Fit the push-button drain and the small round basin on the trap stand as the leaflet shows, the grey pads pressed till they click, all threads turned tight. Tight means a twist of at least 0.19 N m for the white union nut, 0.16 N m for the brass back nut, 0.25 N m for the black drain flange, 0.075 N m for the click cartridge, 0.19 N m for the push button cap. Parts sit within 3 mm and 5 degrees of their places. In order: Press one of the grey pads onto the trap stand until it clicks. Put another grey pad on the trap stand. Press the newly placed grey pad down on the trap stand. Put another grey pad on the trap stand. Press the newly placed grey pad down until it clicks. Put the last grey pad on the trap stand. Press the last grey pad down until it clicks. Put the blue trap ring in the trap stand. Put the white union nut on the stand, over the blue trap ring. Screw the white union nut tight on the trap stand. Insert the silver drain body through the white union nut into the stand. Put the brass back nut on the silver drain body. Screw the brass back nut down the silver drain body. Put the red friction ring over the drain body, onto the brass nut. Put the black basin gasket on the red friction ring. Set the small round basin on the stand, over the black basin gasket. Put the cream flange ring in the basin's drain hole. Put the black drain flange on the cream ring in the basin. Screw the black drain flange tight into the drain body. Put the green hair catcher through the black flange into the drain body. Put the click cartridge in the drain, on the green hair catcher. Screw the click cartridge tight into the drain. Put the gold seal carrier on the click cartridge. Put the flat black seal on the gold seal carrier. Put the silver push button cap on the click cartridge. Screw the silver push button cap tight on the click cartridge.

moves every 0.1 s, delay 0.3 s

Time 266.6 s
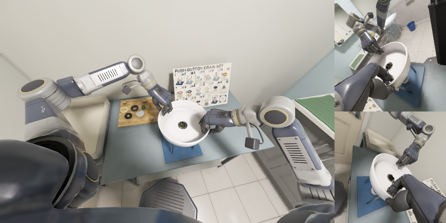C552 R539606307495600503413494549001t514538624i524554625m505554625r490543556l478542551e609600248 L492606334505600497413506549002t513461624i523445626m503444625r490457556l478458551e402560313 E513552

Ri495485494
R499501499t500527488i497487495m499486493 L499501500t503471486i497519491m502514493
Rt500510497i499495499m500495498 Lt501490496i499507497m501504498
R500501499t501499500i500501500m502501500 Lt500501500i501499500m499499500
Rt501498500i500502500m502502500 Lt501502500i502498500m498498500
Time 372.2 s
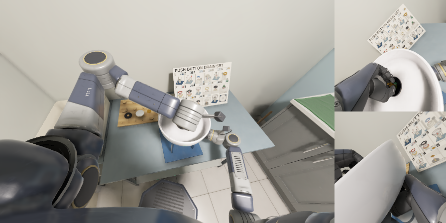C552 R517629321403514480480500598013t515528624i515567625m507546563r490543556l478542551e562632229 L516609320500600499486500401005t516462622i523442623m506441623r490460562l479460556e443547329 E513552

L499500500500541500500t498491497i499503500m500505499l500499498
L500500500500538500500i499504499r500499498l500499498e477499489
L500500501500536499500i499505499m500506498r500499498
L500499501500536498500l500499499
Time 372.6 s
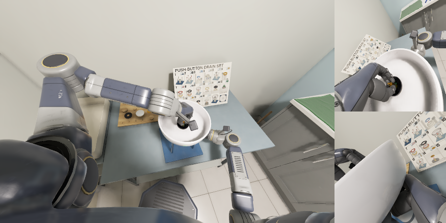C552 R517629321403514480480500598013t515528624i515567625m507546563r490543556l478542551e562632229 L516609320500600499423499437005t517461622i523442624m506442624r490460559l479460553e420546323 E513552

L501499501500538499500r500499499e498544503
L501500501500541499500e510557506
L501500501500544499500t497489497r499498499
L501500501500548500500
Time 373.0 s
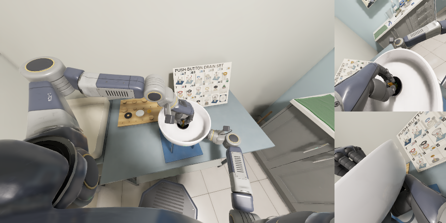C552 R517629321403514480480500598013t515528624i515567625m507546563r490543556l478542551e562632229 L515609321500600500401500487004t517461623i523442624m506442624r490459556l478459551e412549320 E513552

L501500500500551500500
L501500500499553500500e548503515
L502500500499547500500t498493498i500503499m500504499
L501500499500527500500t500499500i500501500m500501500
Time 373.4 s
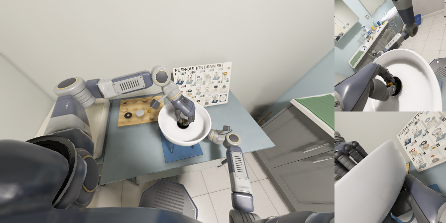C552 R517629321403514480480500598013t515528624i515567625m507546563r490543556l478542551e562632229 L515608321500600501414500550004t517461623i523442625m506442624r490457556l478458551e420567323 E513552

L501500498500509499500t500501500i500499500m500499500
Lt500502500i500497500m500497500
L500500499t500502500m500497500
hold
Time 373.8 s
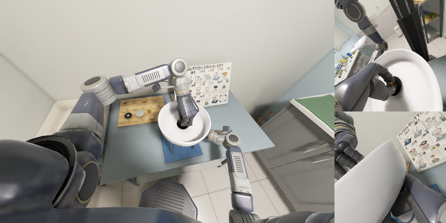C552 R517629321403514480480500598013t515528624i515567625m507546563r490543556l478542551e562632229 L515609321500600500459500591005t517462624i524442625m506442625r490457556l478458551e435568328 E513552

Lt500501500i499500500
Lt500502500
L500499499500494500500t499506500i500498500m500497500r500501501l500501501
L499500499500474501500t498508500i501497500m500496500l500500503e476499495
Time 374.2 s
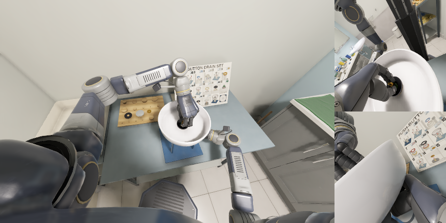C552 R517629321403514480480500598013t515528624i515567625m507546563r490543556l478542551e562632229 L516609321500600500460500592010t518464624i524439625m506439625r490457556l478458551e436568328 E513552

L498500498500455501500t497508500i501496500r500502506l500501504
L498500498500448500500i500497501r500501504l501502506e454500485
L499500498500449499500t499503501i500498501m500499501r500502507
L499500498500453499500i500498501l501502504e469478488
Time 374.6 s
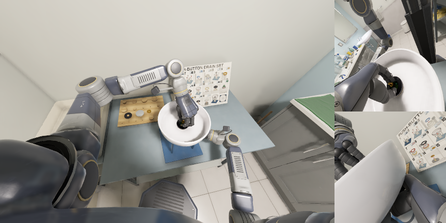C552 R517629320403514480480500598013t515528624i515567625m507546563r490543556l478542551e562632228 L515609321499600500437500578017t516469623i523437625m506436625r490458557l478458553e431568327 E513552

L500500498500458499500t501496500i500499500m500501500r500501504
L500500498500460500500t501490498i500503499m500504498r500499500l501500499
L500501498500462500500r500500497l501499497e499485499
Re501497500 L500501497500463500500t501502501i500499501m500499501r500500501l500500501e506507503
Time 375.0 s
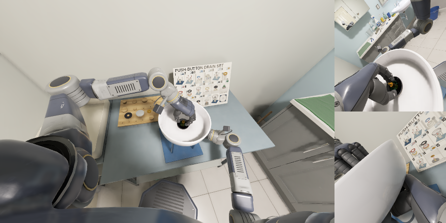C552 R517629321403514480480500598013t515528624i515567625m507546563r490543556l478542551e562631229 L516608321500600500401500515023t514473624i524435625m506435625r490460564l478461559e415563321 E513552

Re501499501 L501500498500461500500i500497501r500500502l500500502e515513508
L501499499500458500500t500508502r500500502l500500502
L501500499500456500500t500506501m500498500r500500501
L501501499500452501500t500504500i500498500r500500501e551496518
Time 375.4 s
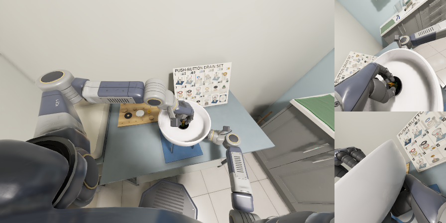C552 R517629321403514480480500598013t515528624i515567625m507546563r490543556l478542551e562632229 L515609320500600500409500459013t515466623i523438625m506437625r490460564l479461558e413558320 E513552

L501501499500448501500t501497500i500501500m500501500
Re500500500 L501501498500447501500t502490498i500504499m500505499r500500499l501500499e567491512
L501500498501455501500t503484496i499507498m500507498r500500497l501500497e556480505
L500500499501475502500t502484495i499507498m499507497e531482501
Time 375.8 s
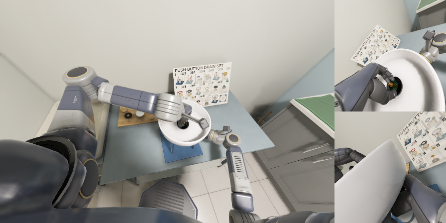C552 R517629321403514480480500598013t515528624i515567625m507546563r490543556l478542551e562632229 L516609320501600499457499410023t514473624i523435625m506435625r490460566l478461559e428558327 E513552

L499499499500501501500r500500497e503485498
L498500500500528501500r500500497l501500498e469487498
L498500501500546500500i500502499m500503499l501500498e447491493
L497499501500552500500r500500497l500500498
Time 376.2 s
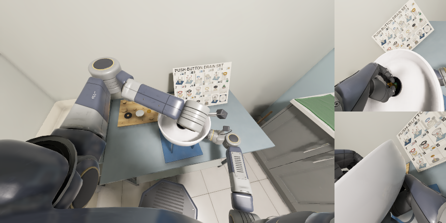C552 R517629321403514480480500598013t515528624i515567625m507546563r490543556l478542551e561631229 L516609320501600500505500400006t515462622i523441624m506441623r490460563l479461557e449552329 E513552

L498499501500551500500i500502500r500499497l500500498e439503484
Rt504536484 L499499501500547500500l500500498
L499499501500543499500t498493498i499503500m500503500r500499498l500499498
L500499501500540499500t498492498i499504499r500499498e474505488
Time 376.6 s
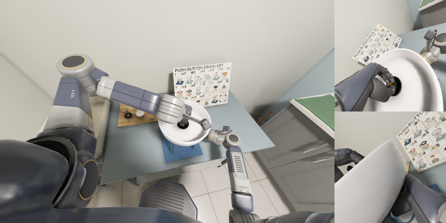C552 R517629321403514480480500598013t515528624i515567625m507546563r490543556l478542551e562632229 L516609320500600499443499418005t517461622i523442623m506441623r490460560l479461554e430549327 E513552

L500499501500538499500m500504499l500499499
L500499502500537499500t498491497m500505498r500499499l500499499
L501499502500538499500i500504499r499499499e499534501
L501499501500540499500l500499499e510547504
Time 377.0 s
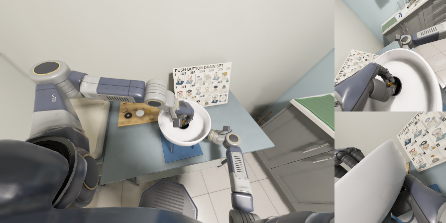C552 R517629321403514480480500598013t515528624i515567625m507546563r490543556l478542551e562632229 L515609320499600500405499468004t517461622i523442624m506441624r490459557l479460552e414551321 E513552

L501500501500542499500
L501500501500547499500
L502499501500552500500
L502499500500554500500e549500516
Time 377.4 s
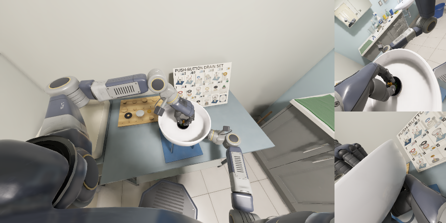C552 R517629321403514480480500598013t515528624i515567625m507546563r490543556l478542551e562631229 L515609321500600500403500525004t517461622i523443624m506442624r490458556l478459551e414564321 E513552

L502499500499547499500t498494498i499503499m500503499r500499500e543489513
L502499499499527499500t500499500i500501500m500501500r500499500
Lt500501500i500499500m500499500r500501500
Lt500502500i500498500m500498500r500501500
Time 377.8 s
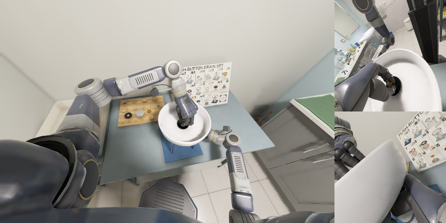C552 R517629321403514480480500598013t515528624i515567625m507546563r490543556l478542551e562632229 L515609321500600500447499585004t517461622i523443624m506442624r490458556l478458551e430569326 E513552

hold
hold
hold
Lt499499500
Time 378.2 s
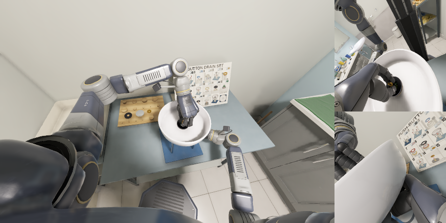C552 R517629321403514480480500598013t515528624i515567625m507546563r490543556l478542551e562632229 L516609321500600500460500592008t517463623i523441625m506440624r490458556l478458551e436567328 E513552

Lt499498499
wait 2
Rt503533486i506467485 L499500499500478500500t500501500i500498500m500498500e480499496
R499500499t502528490i505471489 L499500499500456500500
Rt501524492i504475491 L497499498501448500500i500498500
Rt501522493i504478492 L498499498500448500500t500501500e458490485
Rt501520494i504480494 L499499498500452499500t500503500i500499500m500499500r500500502l500501501e467478487
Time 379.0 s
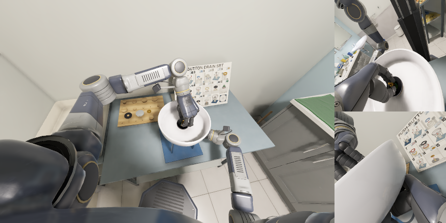C552 R517629320403514480480500598013t515528624i515567625m507546563r490543556l478542551e561632228 L516609321500600500448500586009t517464623i523440625m506439624r490458556l478458551e432567327 E513552

Rt501519494i503481494 L500499498500457499500t499504501i500498501m500498501r500500503l500501504e477469491
Rt500518495i502483495 L500499498500461499500t499505502r500501503l500501503
Rt500517495 L500499498500463500500t499503501i500497501
Ri502484495 L500500497500465500500r500500502l501500502e504490501
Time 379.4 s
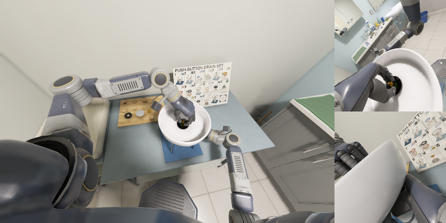C552 R517629321403514480480500598014t515527624i516567625m507546563r490543556l478542551e562632229 L515609321499600500403500526013t516465623i523438625m506438624r490458557l478459551e415562321 E513552

Rt501516495e501500500 L500501497500464500500t500501500r500500502e510515507
L501501498500460500500t501501500
Rt501515496 L502500499500457500500t502501500i501498500r500500502l500501501
Ri503485496 L502500499500453500500
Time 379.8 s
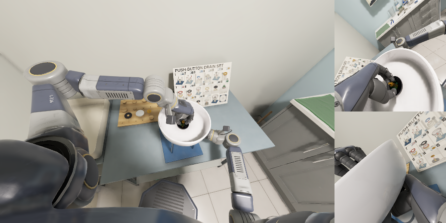C552 R517629321403514480480500598014t515527624i515567625m507546563r490543556l478542551e562632229 L515608321500600500405500470018t514469624i523437625m506436625r490459560l478460554e412551320 E513552

Rt500516496 L502500499500449500500i501500500m501501500r500501505l501501504
L501500498500447501500t500496500i500502500m501502500r500501503l501501503e564498514
L501501498500449501500t500491498i499505499m500504499r500500499l501500500e563482507
L500500498501467502500t500488497i499506499m500505498r500500497l501500497e541480502
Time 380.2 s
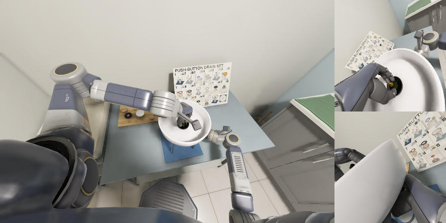C552 R517629321403514480480500598015t515526624i515567625m507546563r490543556l478542551e562632229 L516609320500600499442500419019t516470624i524436625m506436625r490459562l478460556e426554326 E513552

L499500499501490502500t501488496i499507498m499506497r500500497
L497500500500518501500t501491497m500505498r500500497l501499498
R499499499 L497500500499540500500t500493498m500503499l500500498e451495496
L497499500500550500500t500492498m500503500r500500497l500500498
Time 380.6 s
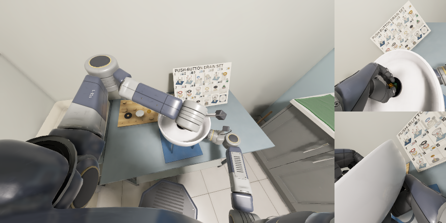C552 R517629321403514480480500598015t515527624i516567625m507546563r490543556l478542551e561632229 L516609320501600500505500400009t516464623i523440624m506440624r490460563l479461557e448550329 E513552

L497499500500552500500r500499497l500500498e437500485
L498500500500548500500t498491497i499503499m500504499l500499498e446499483
L498500501500543500500i499504499r500499498l500499498e460494483
L498500501500540499500t497492497m500505498r500499498
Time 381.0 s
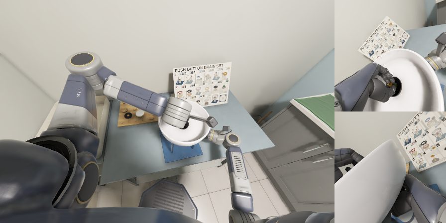C552 R517629321403514480480500598015t515527624i516568625m507546563r490543556l478542551e562632229 L516609320500600500458500409004t518462622i523443623m506442623r490460560l479461555e433548327 E513552

L498500501500538499500l500499499
L499499501500536499500r500499499l500499499
Rt501515496 L500499502500536499500t496492497r499499499
L500499502500539499500e503550503
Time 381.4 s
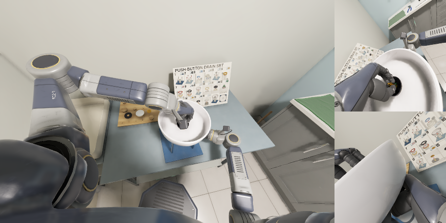C552 R517629321403514480480500598015t515527624i516568625m507546563r490543556l478542551e562632229 L515609320499600500411499455004t518461622i523443624m506442624r490459557l478460552e415547321 E513552

L500499502500542499500e514553506
L500500502500546499500
L501500502500550500500
L501499501500552500500
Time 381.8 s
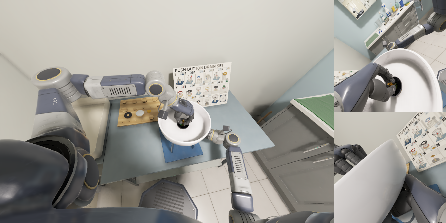C552 R517629321403514480480500598015t515527624i516568625m507546563r490543556l478542551e562632229 L515609321499600500400499509004t518461622i523443624m506442624r490458556l478459551e413560321 E513552

L501499501500553500500r500499499e547498514
L501499501500538499500t498497499i500502499m500502499
L501499500t500501500i500499500m500500499r500501500
L500499499500488500500t500502500i500498500m500498500r500501500
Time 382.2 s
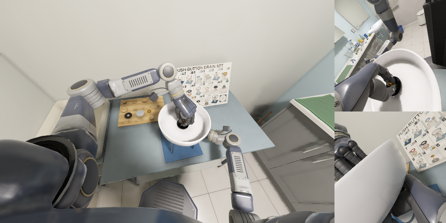C552 R517629321403514480480500598015t515527624i516567625m507546563r490543556l478542551e562632229 L515609321500600500432499573004t517461622i523443624m506441624r489458556l478459551e427569325 E513552

L500500499500463500500t500503500i500497500m500497500e468502492
L499500499500451500500t500503500i500497500m500497500
L498499498500448499500e457494485
L499499497500451499500
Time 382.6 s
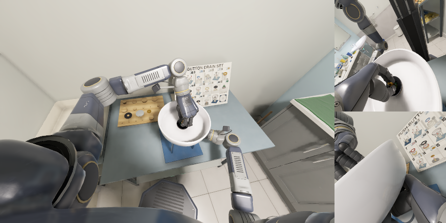C552 R517629321403514480480500598015t515527624i516567625m507546563r490543556l478542551e562632228 L515609321500600500452500588007t518462623i523441624m506440624r490458556l478459551e433569327 E513552

L500499497500455499500
Rt502515496 L500499498500458500500
L500499498500459500500t499503501m500499501r500501502l500501501
Re501499501 L500500497500460499500t499504501i500498501m500498501r500501506l500501503e502486502
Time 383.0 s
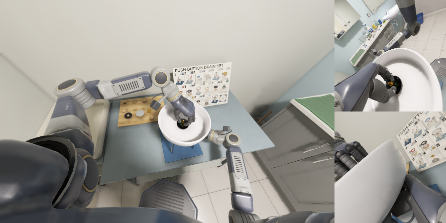C552 R517629321403514480480500598015t515527624i516567625m507546563r490543556l478542551e562632228 L515609321500600500405499531012t517465622i523438624m506437624r490458556l478459551e416566321 E513552

L500500497500461500500t498505501i500497501r500501505l501503504
L501500498499460500500t499505501l501501505
L501500499500459500500t499504501m500499501r500500502
L501501499500454500500r500500502l500500503e546496517
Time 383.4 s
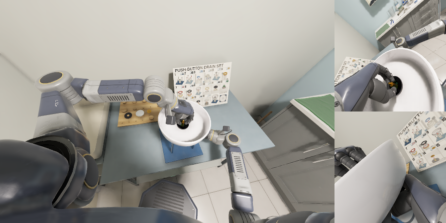C552 R517629321403514480480500598015t515527624i516567625m507546563r490543556l478542551e562632229 L515609321500600500405500469015t516467623i523438624m506436624r490459558l478459552e412558320 E513552

L501501499500449501500t500499501i500501501m500502501r500500504l500500503
L501501499500447501500t501495499i500501500m500502499e567496513
L501501498500449501500t501489497i500505499m500505498r500500499l501499499e563482507
L499501498500467502500t502483495i499508497m500508497r500500497e542481501
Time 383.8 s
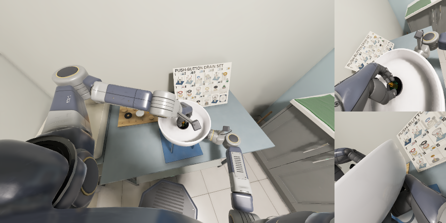C552 R517629321403514480480500598015t515527624i516567625m507546563r490543556l478542551e562632229 L516609320501600499442500419021t515471624i523436625m506435625r490459563l478461557e425556326 E513552

L499500499501490502500i499507498l501499497
L498500500500518500500t501491497r500500497l501500498
L497500500499540500500r500500497l500500498e451495496
L497500500500550500500t500491497m500504499l500500498
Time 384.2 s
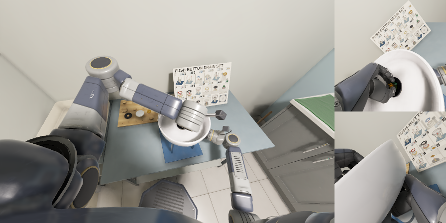C552 R517630321403514480480500598015t515527624i516568625m507546563r490543556l478542551e561632228 L516609320501600500505500400008t516463622i523440624m506440624r490459563l479460558e448551329 E513552

L498500500500553500500r500499497l500500498e436501485
L498500501500549500500i500503499l500499498e446498482
L498500501500543500500t498491497r500499497l500499498e460494483
L499500501500539500500l500499498
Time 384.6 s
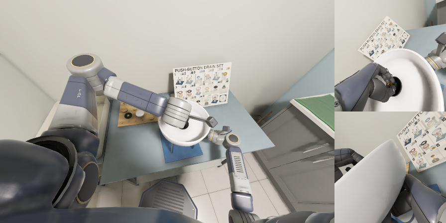C552 R517629321403514480480500598015t515527624i516568625m507546563r490543556l478542551e562632229 L516609320500600499458500409005t517462622i523442624m506442623r490460560l479460555e433550327 E513552

L499500501500537499500i499504499m499505498r500499498l500499498
L499499501500536498500
L500499502500537499500
L501499502500539499500e504548503
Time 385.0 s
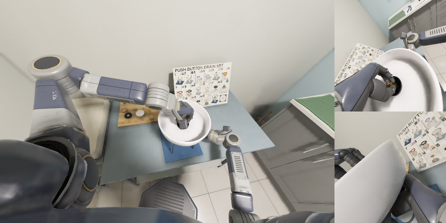C552 R517629321403514480480500598015t515527624i516568625m507546563r490543556l478542551e562632229 L515609320499600499411498455004t518461622i523442624m506441624r490459557l478459552e415548321 E513552

L500499502500542499500t496492497r500499500e516552506
L500500502500546499500
L501500502500550500500
L501500501500553500500e543505515
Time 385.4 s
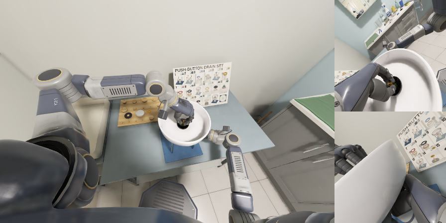C552 R517629321403514480480500598015t515527624i516568625m507546563r490543556l478542551e562632229 L515609321499600500400499509003t518461622i523443624m505442624r490458556l478458551e413560321 E513552

L502500501500553499500t496493498
L502499500500538499500t498497499i500502499m500502499
L501499500499516499500t500501500i500499500m500499500e516496504
Lt500501500i500498500m500498500
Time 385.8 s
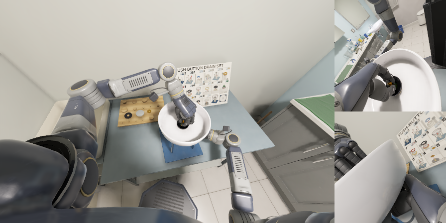C552 R517629321403514480480500598015t515527624i516568625m507546563r490543556l478542551e562632229 L515609321499600500432499573003t517460622i523442624m505442624r490457556l478458551e427569325 E513552

hold
hold
hold
L500500498501478500500t500503500i500498500m500498500
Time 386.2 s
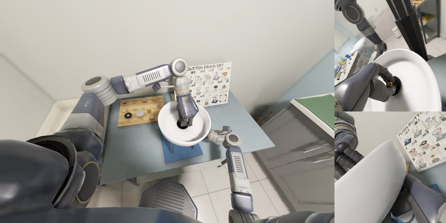C552 R517629321403514480480500598015t515527624i516568625m507546563r490543556l478542551e562632228 L515609321500600500460500592006t517462623i523441624m505440624r490457556l478458551e436568328 E513552

Rt503515496 L499500498501456500500e459504489
L498499498500448500500i500498500
L498499498500448500500i499500500e459495485
L499500497500452499500i500501500
L500500497500456499500t501502500i500501500e478480491
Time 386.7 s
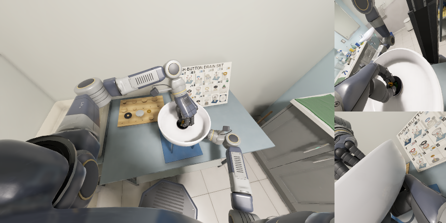C552 R517629320403514480480500598015t515527624i516567625m507546563r490543556l478542551e561632228 L515609321500600500433500574011t517464623i523438624m505439624r490457556l478458551e427569325 E513552

L500500497500459500500t500502500m500499500r500501501l500501501
Re502500501 L500500497500460500500t501502500e496485499
L500500497500461500500i500499500
L501500497500460500500
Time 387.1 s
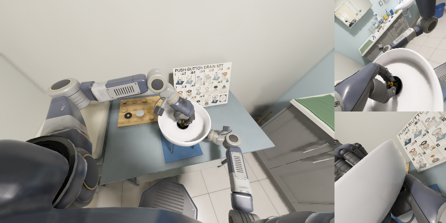C552 R517629321403514480480500598015t516527624i516567625m507546563r490543556l478542551e562632228 L515609321500600500400500509012t517465622i523439624m505438624r490457556l478458551e413563320 E513552

L501500498500458500500
L501500499500456500500
L501500499500452500500t500499501
L502500498501448501500t498504502i501497501m501497501r500502509l501502508e562498518
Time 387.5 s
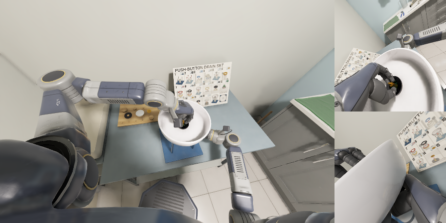C552 R517629321403514480480500598015t516527624i516567625m507546563r490543556l478542551e562632229 L515609320499600500413499452014t517467622i523438624m505437624r490458557l478459552e415557321 E513552

L502500498501447501500t499498500i500500501m501500500r500502508l501502506e567490512
L501500499501455501500t500491497i500504499m501504499r500500503l501500503e556479504
L500500499500475501500t502487496i499506498m500507498r500500497l501499497
L498500499500501502500i499505498r500500497l501499497
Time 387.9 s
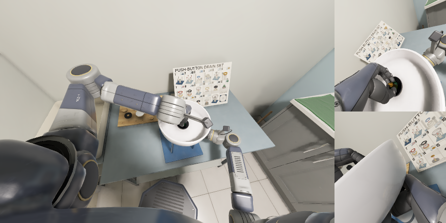C552 R517629321403514480480500598015t516527624i516567625m507546563r490543556l478542551e562632229 L516609320501600499466500406015t516467623i523438624m505437624r490459559l478460554e435557328 E513552

L498500499500528501500t501492498r500500497l501499498e471492498
L497500500500546500500r500500497l500500498
L497499500500552500500i500502500m500503499l500500498e436498488
L497499500500551500500t499492498r499499497l500500498
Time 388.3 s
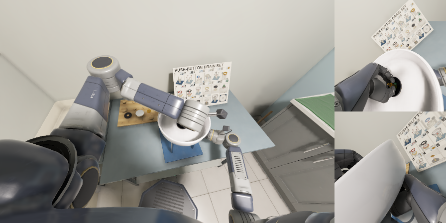C552 R517629321403514480480500598015t516527624i516568625m507546563r490543556l478542551e561632229 L516609320500600500502500400006t516462622i523442623m506440623r491460561l479460555e447551329 E513552

L498500501500546500500t497493498i500503500l500499498e450499483
L499500501500542500500i500504499m500504499e464495485
L499500501500539499500t497493497r500499499
L499499501500537499500t497492497i499504499m500505499r500499499l500499499
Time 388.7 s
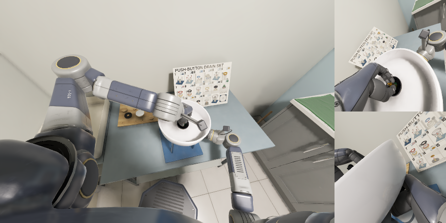C552 R517629321403514480480500598015t516527624i516568625m507546563r490543556l478542551e562632229 L516609320499600499435499424004t518461622i523442624m506441623r490460558l479460553e424550325 E513552

L500499502500537499500
L500499502500538499500r500499499
L500499502500540499500t496491497e508546504
L501500502500542499500
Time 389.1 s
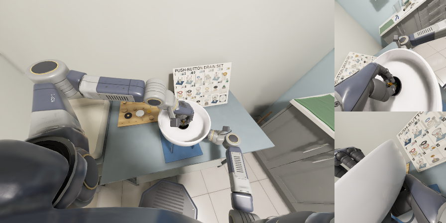C552 R517630321403514480480500598015t516527624i516568625m507546563r490543556l478542551e562632229 L515609320499600500404499473004t518460622i523443624m506441624r490458557l478459552e413551320 E513552

L501500502500547499500
L501500502500551500500
L502500501500553500500e546503515
L502500501500548499500t497494498m500504499e544492513
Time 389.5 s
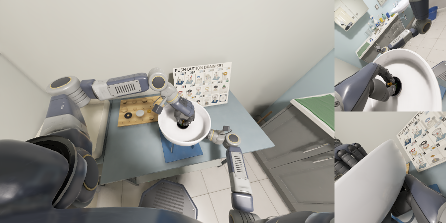C552 R517629321403514480480500598015t516527624i516567625m507546563r490543556l478542551e562632229 L515609321499600500405500532003t518461622i523443624m506441624r490458556l478458551e416565322 E513552

L502499500500529499500t499498500i500501500m500501500
L501499499500510500500t500501500i500499500m500499500
Lt500502500i500498500m500498500
hold
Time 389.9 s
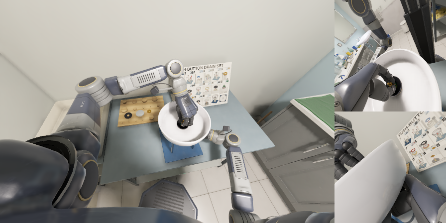C552 R517629321403514480480500598015t516527624i516567625m507546563r490543556l478542551e562632228 L515609321500600500452500588003t518460622i523443624m506441624r490458556l478458551e433567327 E513552

hold
L500500499500495500500t500503500i500498500m500497500
L500500499500476500500i500497500m500498500e477500495
L499500499500457500500
